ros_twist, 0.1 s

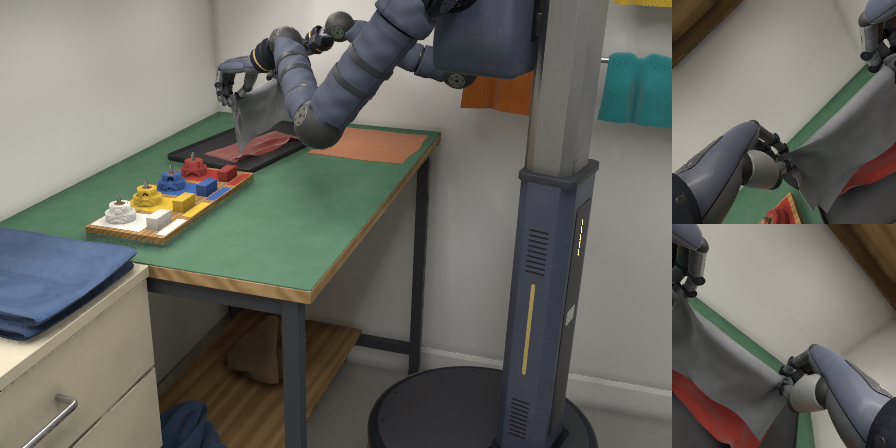R 674 -114 167, 34 5 -94, 90 25 34, 0, tips 16 52 119, 22 61 126, 3 54 124, -12 51 122, -27 53 109. L 643 95 166, 34 5 -94, -94 -1 -34, 0, tips 19 -47 121, 21 -60 126, 4 -43 123, -13 -47 121, -27 -49 110. Base. Camera -578 1457 596, 52 -76 -38, -83 -56 0

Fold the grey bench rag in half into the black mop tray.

right_twist: {linear: {x: 0.130, y: -0.049, z: 0.007}, angular: {x: -0.01, y: -0.20, z: -0.04}}
right_gripper: {position: 0.000}
right_thumb: {thumb_x: 0.000, thumb_y: 0.000, thumb_z: 0.000}
right_index: {index_x: 0.000, index_y: 0.000, index_z: 0.000}
right_middle: {middle_x: 0.000, middle_y: 0.000, middle_z: 0.000}
right_ring: {ring_x: 0.000, ring_y: 0.000, ring_z: 0.000}
right_little: {little_x: 0.000, little_y: 0.000, little_z: 0.000}
left_twist: {linear: {x: 0.133, y: -0.041, z: -0.001}, angular: {x: 0.04, y: -0.14, z: -0.11}}
left_gripper: {position: 0.000}
left_thumb: {thumb_x: 0.000, thumb_y: 0.000, thumb_z: 0.000}
left_index: {index_x: 0.000, index_y: 0.000, index_z: 0.000}
left_middle: {middle_x: 0.000, middle_y: 0.000, middle_z: 0.000}
left_ring: {ring_x: 0.000, ring_y: 0.000, ring_z: 0.000}
left_little: {little_x: 0.000, little_y: 0.000, little_z: 0.000}
cmd_vel: {linear: {x: 0.000, y: 0.000}, angular: {z: 0.00}}
